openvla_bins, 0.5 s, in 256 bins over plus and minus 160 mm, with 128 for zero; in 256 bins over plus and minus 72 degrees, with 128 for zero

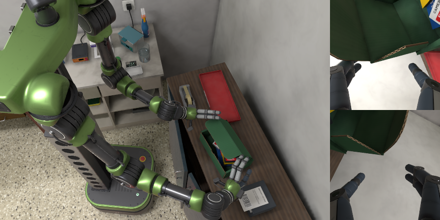R 330 227 1152, 58 -74 34, -40 -62 -67, 90, tips 0 -54 145, 12 53 147, -12 53 146. L 236 26 1318, 99 8 -9, 8 6 99, 107, tips 0 63 146, 12 -61 147, -12 -61 147. Base. Camera 2307, -3 -51 -86

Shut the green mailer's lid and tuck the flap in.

106 71 111 137 106 140 181 128 128 128 128 128 128 128 128 128 150 122 142 128 132 161 218 128 128 128 128 128 128 128 128 128 128 128 128
